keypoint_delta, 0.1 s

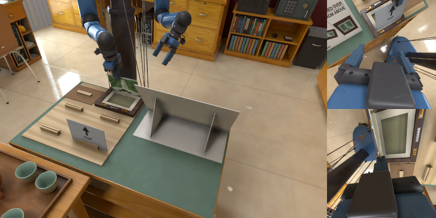R -211 631 952, 11 97 19, -35 22 -91, 1. L 8 550 1022, -49 83 -27, -49 0 87, 94. Base. Camera 772, 3 66 75, 100 -5 0

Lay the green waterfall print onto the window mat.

R506501500493502498496500506 L500500500 B500500500
